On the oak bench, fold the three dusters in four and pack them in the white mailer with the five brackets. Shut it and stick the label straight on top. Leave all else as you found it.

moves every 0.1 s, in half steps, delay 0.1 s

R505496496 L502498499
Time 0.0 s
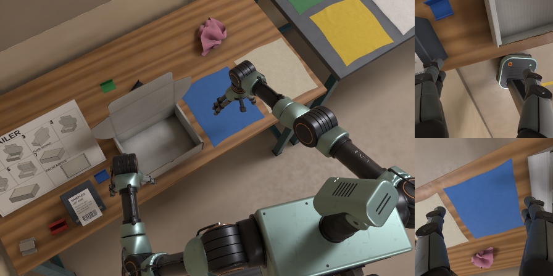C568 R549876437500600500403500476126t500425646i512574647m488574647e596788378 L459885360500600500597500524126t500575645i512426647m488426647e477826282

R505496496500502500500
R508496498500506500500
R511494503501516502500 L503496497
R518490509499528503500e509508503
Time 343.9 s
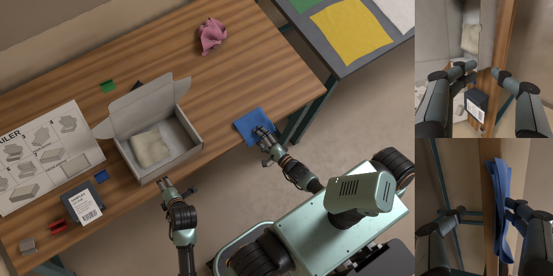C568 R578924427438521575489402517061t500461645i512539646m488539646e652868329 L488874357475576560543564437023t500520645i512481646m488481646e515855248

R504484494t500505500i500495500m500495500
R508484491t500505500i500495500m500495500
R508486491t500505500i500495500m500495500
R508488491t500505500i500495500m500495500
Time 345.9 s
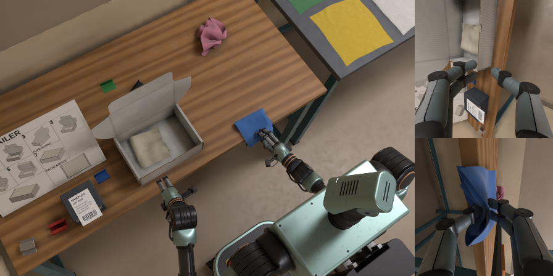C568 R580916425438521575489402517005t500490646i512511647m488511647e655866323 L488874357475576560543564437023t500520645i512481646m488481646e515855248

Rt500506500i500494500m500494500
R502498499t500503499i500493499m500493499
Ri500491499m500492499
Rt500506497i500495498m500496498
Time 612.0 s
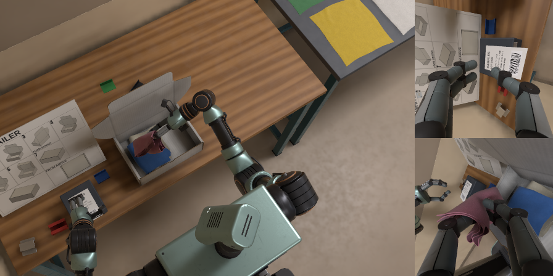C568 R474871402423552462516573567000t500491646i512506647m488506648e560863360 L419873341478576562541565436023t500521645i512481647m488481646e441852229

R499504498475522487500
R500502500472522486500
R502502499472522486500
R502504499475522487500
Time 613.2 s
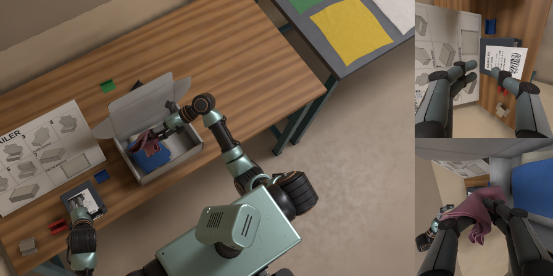C568 R473874402422553466546584527000t500491646i512506647m488506648e560864357 L419873341478576562541565436023t500521645i512481647m488481646e441852229

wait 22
R502500499497502499500
R499500498493504498500
R497504499488508496500
R494506500484512495500
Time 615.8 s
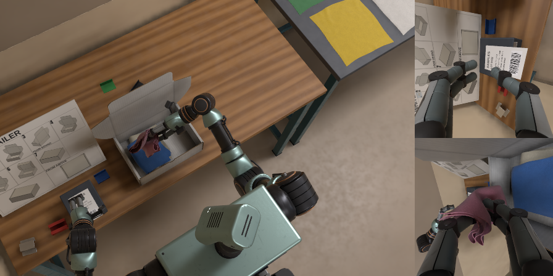C568 R473874402422553466547585525000t500491646i512506647m488506648e560864357 L419873341478576562541565436023t500521645i512481647m488481646e441852229

R492510501480514492500
R491512499478516490500
R491514499475516489500
R494516500475516489500
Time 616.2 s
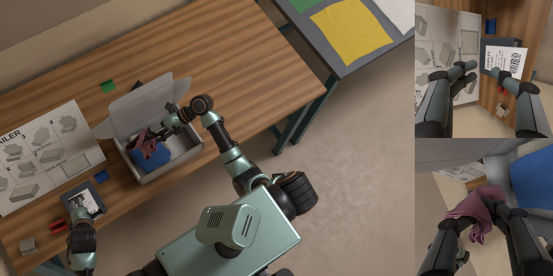C568 R471876402422553466553584508000t500492646i512506647m488506648e559863357 L419873341478576562541565436023t500521645i512481647m488481646e441852229

R494516502475518489500
R497518503475518489500
R499520503477516489500
R499520503477516489500
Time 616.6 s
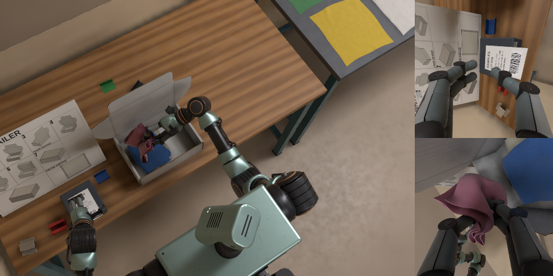C568 R469880402422553466560579486000t500492646i512505647m488506648e558863357 L419873341478576562541565436023t500521645i512481647m488481646e441852229

R499522503477518489500
R499524503479518488500
R501524502481516487500
R501522502484514489500
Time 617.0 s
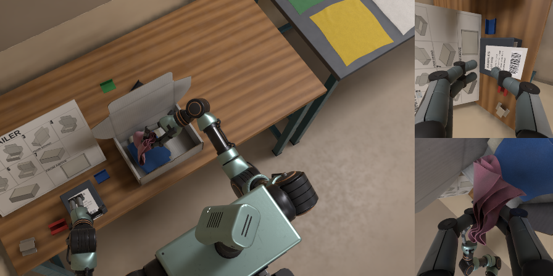C568 R469885403423554467563570466000t500492646i512505647m488506648e558863356 L419873341478576562541565436023t500521645i512481647m488481646e441852229

R501516502487510492500
R500510500492506496500
R502502499497502499500
hold
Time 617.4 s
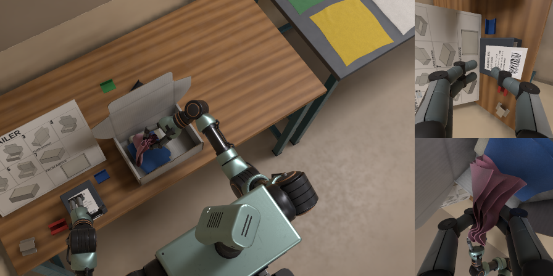C568 R468889404423555468564562455000t500492646i512505647m488506648e557863356 L419873341478576562541565436023t500521645i512481647m488481646e441852229

hold
hold
hold
hold
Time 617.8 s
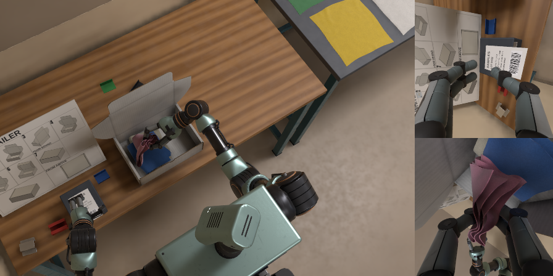C568 R469889404423556467564562455000t500492646i512505647m488506648e557863357 L419873341478576562541565436023t500521645i512481647m488481646e441852229

hold
hold
hold
hold
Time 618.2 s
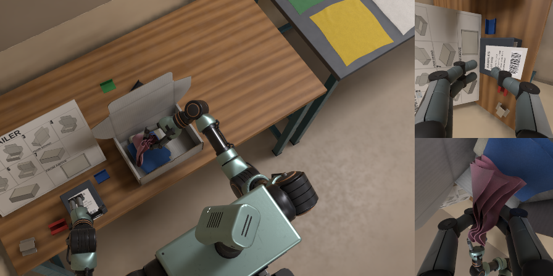C568 R469889404423556468564562455000t500492646i512505647m488506648e557863357 L419873341478576562541565436023t500521645i512481647m488481646e441852229

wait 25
R501500502
R499502504
R498502507
R496504508
R496504508499500498500
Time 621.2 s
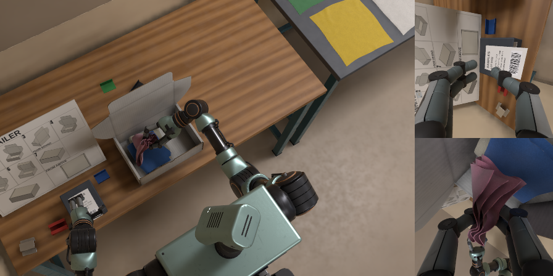C568 R468890405423556467564562455000t500492646i512505647m488506648e557863357 L419873341478576562541565436023t500521645i512481647m488481646e441852229

R496504506
R496504506502500499500
R497506505502500499500
R499508504
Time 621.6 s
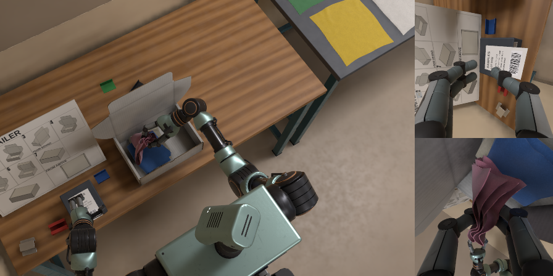C568 R467891406424556467565561455000t500492646i512505647m488506648e555862359 L419873341478576562541565436023t500521645i512481647m488481646e441852229

R501510502502500499500
R501510502
R502510499501500497500
R503508501503498497500
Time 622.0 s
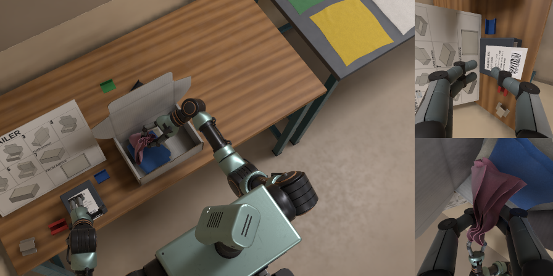C568 R466894407424557468565561456000t500492646i512505647m488506648e555861360 L419873341478576562541565436023t500521645i512481647m488481646e441852229

R504508501504498499500
R504508501504498499500
R506510500504498499500
R504508501506498498500
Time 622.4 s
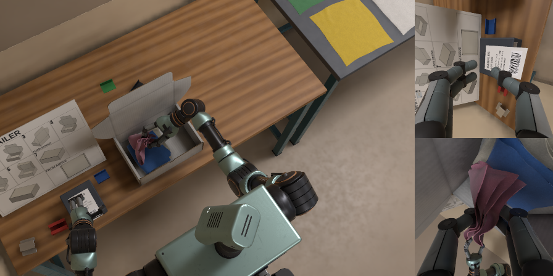C568 R467896407426559468567561458000t500492646i512505647m488506648e555861360 L419873341478576562541565436023t500521645i512481647m488481646e441852229

R506510500508496499500
R506508498508496499500
R508508498508494499500
R509504495510494499500
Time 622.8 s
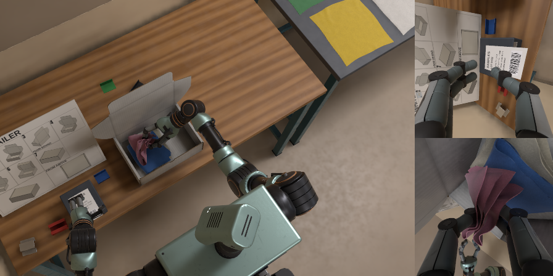C568 R468898408427561469568563463000t500492646i512505647m488506648e555861359 L419873341478576562541565436023t500521645i512481647m488481646e441852229

R511504494510494499500
R510504492510492499500
R511504494512492498500
R511504494512492498500
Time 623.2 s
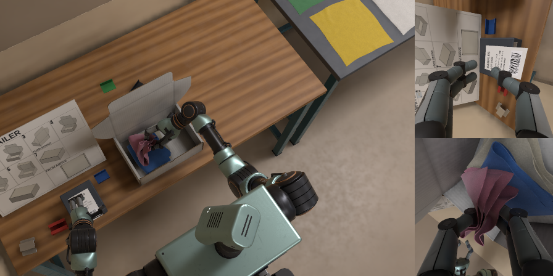C568 R469900407429564470571565471000t500492646i512505647m488506648e555862358 L419873341478576562541565436023t500521645i512481647m488481646e441852229

R511504494510492499500
R511504494510492499500
R511504496513490500500
R511504496515488499500
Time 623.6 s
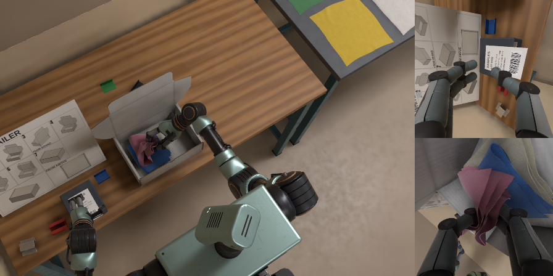C568 R471901406432567471573566480000t500492646i512505647m488506648e556863356 L419873341478576562541565436023t500521645i512481647m488481646e441852229

R511504496515488499500
R511504496515488499500
R512504498515490499500
R512502498515490499500
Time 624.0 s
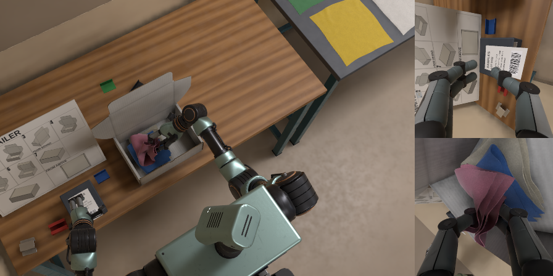C568 R473902405434570473574567493000t500492646i512505647m488506648e556863355 L419873341478576562541565436023t500521645i512481647m488481646e441852229

R508500498511490501500
R506500498506492500500
R504498499
R504498499502500499500
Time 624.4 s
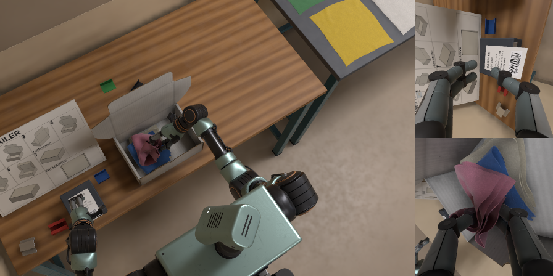C568 R475903405436573474574567504000t500492646i512505647m488506648e556864354 L419873341478576562541565436023t500521645i512481647m488481646e441852229

hold
hold
hold
hold
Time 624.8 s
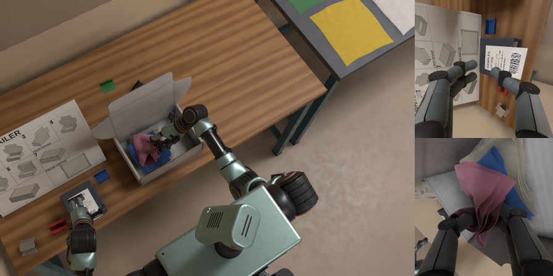C568 R475903405436573475575566504000t500492646i512505647m488506648e556864354 L419873341478576562541565436023t500521645i512481647m488481646e441852229

R500496500501498502500
R500492500501496504500
R498488501504494507500
R496484499505492509500
R496480499506490511500
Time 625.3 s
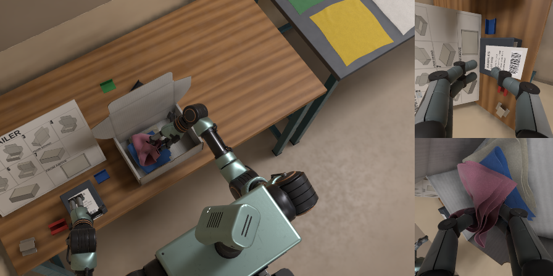C568 R474902405435572474573568507000t500492646i512505647m488506648e557864354 L419873341478576562541565436023t500521645i512481647m488481646e441852229

R494480502506488513500
R492480502509486514500
R492482502511484515500
R492484502516482516500
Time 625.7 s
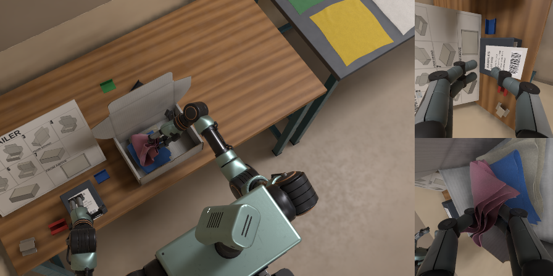C568 R473898405432567472566574516000t500492646i512505647m488506648e557863356 L419873341478576562541565436023t500521645i512481647m488481646e441852229

R492484502516482516500
R492486502513484515500
R494488502510486511500
R496492501507490508500
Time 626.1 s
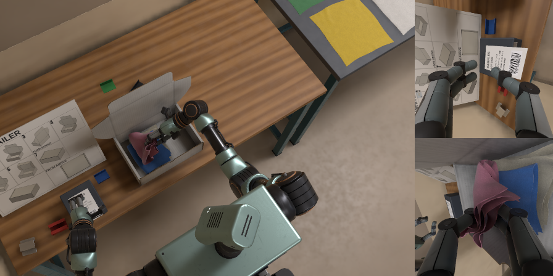C568 R470895406428563470555578532000t500492646i512505647m488506648e556863357 L419873341478576562541565436023t500521645i512481647m488481646e441852229

R498494501506494506500
hold
hold
R502498499
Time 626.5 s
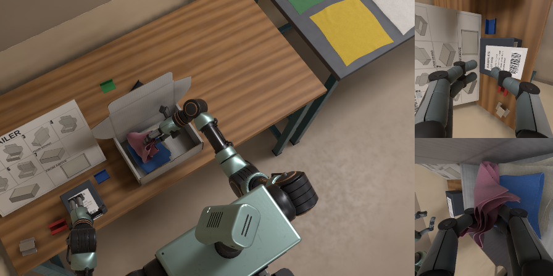C568 R470894406427561469550578538000t500492646i512505647m488506648e556862358 L419873341478576562541565436023t500521645i512481647m488481646e441852229

hold
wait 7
R501500497499500503500
R501504497497500505500
R501508496492502509500
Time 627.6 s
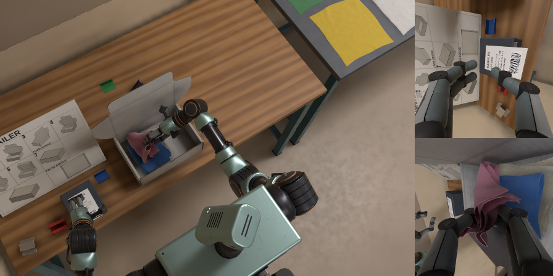C568 R469894406427561469549579537000t500492646i512505647m488506648e556862358 L419873341478576562541565436023t500521645i512481647m488481646e441852229

R501512496489502512500
R503514495489504510500
R506514494488504508500
R509514489489504506500
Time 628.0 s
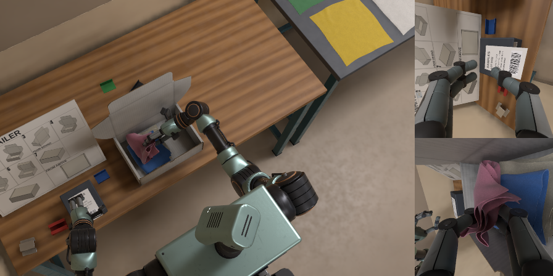C568 R469897406422553466544584531000t500492646i512505647m488506648e558863359 L419873341478576562541565436023t500521645i512481647m488481646e441852229

R510512486490504503500
R512508486494504500500
R513506487496504495500
R513506487498504492500
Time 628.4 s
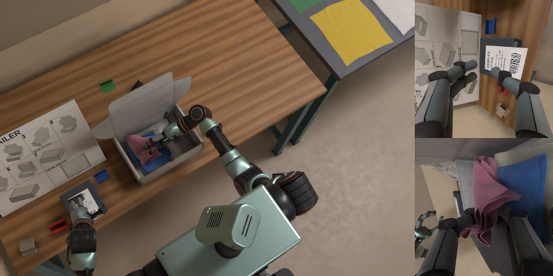C568 R471899403420549465543587524000t500492646i512505647m488506648e560864357 L419873341478576562541565436023t500521645i512481647m488481646e441852229

R511504488498502494500
R510502491499502496500
R506500494
hold
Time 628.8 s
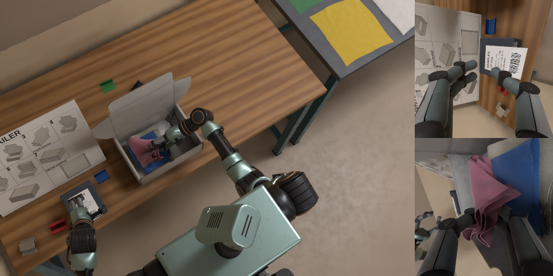C568 R473901401422552466547585522000t500492646i512505647m488506648e562865354 L419873341478576562541565436023t500521645i512481647m488481646e441852229

hold
R502498499
hold
hold
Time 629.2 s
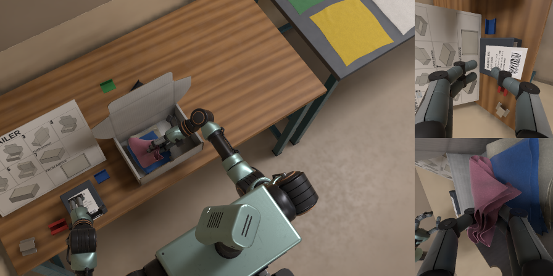C568 R473901401422552466548585522000t500492646i512505647m488506648e562865354 L419873341478576562541565436023t500521645i512481647m488481646e441852229

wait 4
R504498501501500497500
R506500500503500495500
R509502503504500492500
R513502506504500488500
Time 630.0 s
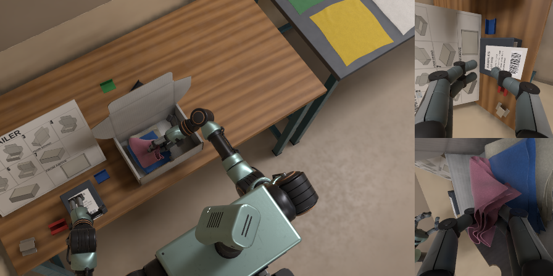C568 R474901401423555467550583523000t500492646i512505647m488506648e562865354 L419873341478576562541565436023t500521645i512481647m488481646e441852229

R516504510508500485500
R518506511510500484500
R516506511508500487500
R515504514508498491500
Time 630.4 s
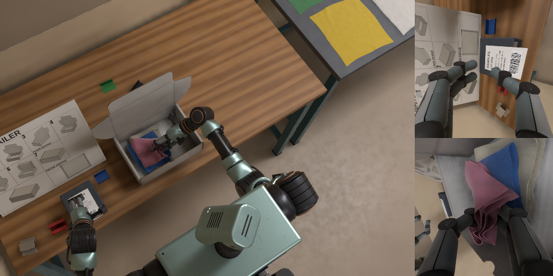C568 R477903404429564470558577527000t500492646i512505647m488506648e562865354 L419873341478576562541565436023t500521645i512481647m488481646e441852229

R512504511506498494500
R509504508504500494500
hold
hold
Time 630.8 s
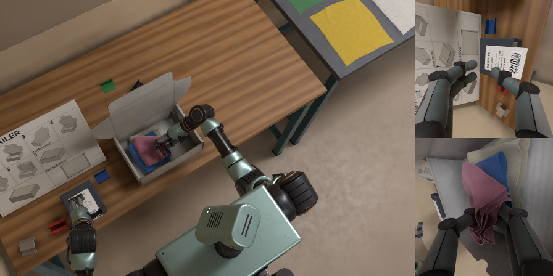C568 R479904406432568472562573530000t500492646i512505647m488506648e562865355 L419873341478576562541565436023t500521645i512481647m488481646e441852229

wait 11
R502496499
Rt500519490i500488494m500484492
R502494499t500504496i500500498m500498496
Rt500491499i500512500m500511498
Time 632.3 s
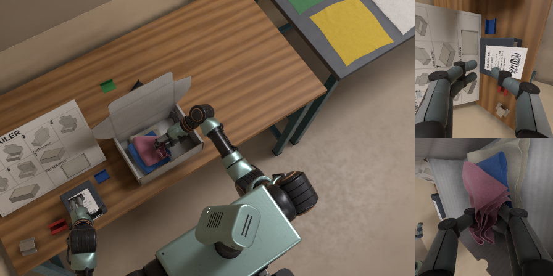C568 R479904406432568472562573530000t500492646i512505647m488506648e562865355 L419873341478576562541565436023t500521645i512481647m488481646e441852229

R504496501t500487500i500514500m500513499
R504496501t500486501i500515501m500514500
R504496501t500493500i500507500m500508500
R504496501t500498500m500503500
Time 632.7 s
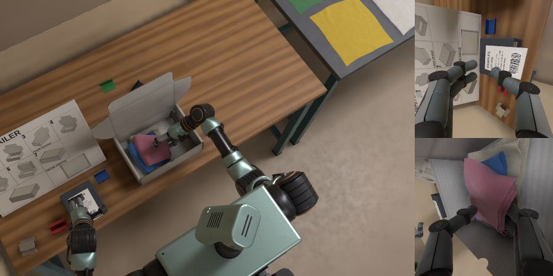C568 R479903406432568472562573530025t500478646i512520647m488520646e562865355 L419873341478576562541565436023t500521645i512481647m488481646e441852229

hold
R505498503m500499500
R508498504502500499500
R513498506503500497500
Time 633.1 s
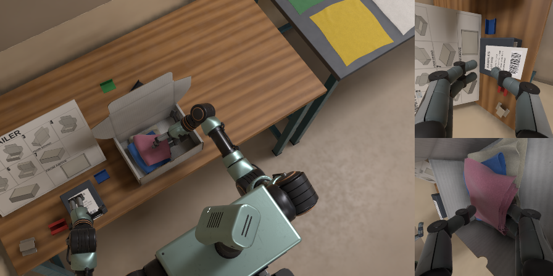C568 R480903407433568472562573530025t500479645i512520646m488520646e562865356 L419873341478576562541565436023t500521645i512481647m488481646e441852229

R515498508503498497500
R515496508503498497500
R513496508503500497500
R513496508503500495500
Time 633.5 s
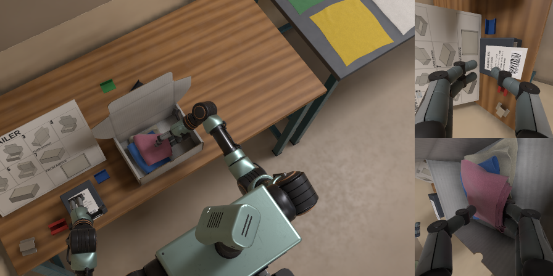C568 R482903408434571473563571532025t500479646i512520646m488520646e563864357 L419873341478576562541565436023t500521645i512481647m488481646e441852229

R516494510503500495500
R514490510505498496500
R513490506505498496500
R510490505
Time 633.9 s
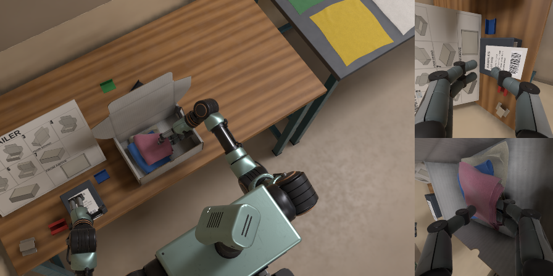C568 R485901411437574475565567535025t500479646i512520646m488520646e564864358 L419873341478576562541565436023t500521645i512481647m488481646e441852229

R508492504501500497500
R505494503
R503496501502500499500
R502498499
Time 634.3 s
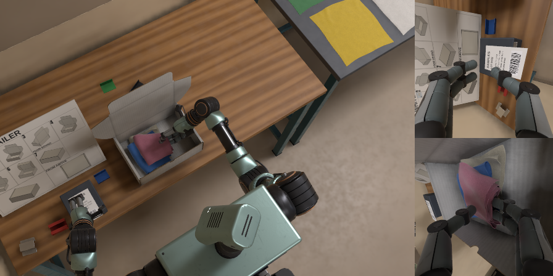C568 R486901411438575476566566535025t500479646i512520646m488520646e565864358 L419873341478576562541565436023t500521645i512481647m488481646e441852229

hold
hold
R504498501501500497500
R507498502
R510496505504500492500
